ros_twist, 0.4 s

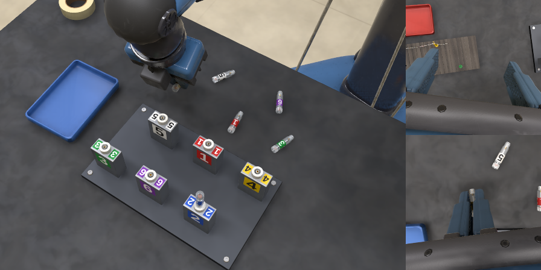R 531 -147 44, -34 -11 -93, -32 95 0, 8. L 556 282 199, 51 -3 -86, -12 -99 -4, 94. Camera 823 169 595, -37 -34 -86, -69 73 1

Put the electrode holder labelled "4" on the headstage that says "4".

right_twist: {linear: {x: 0.017, y: 0.075, z: 0.087}, angular: {x: 0.23, y: -0.64, z: 0.08}}
right_gripper: {position: 0.006}
left_twist: {linear: {x: 0.000, y: 0.000, z: 0.000}, angular: {x: 0.00, y: 0.00, z: 0.00}}
left_gripper: {position: 0.094}
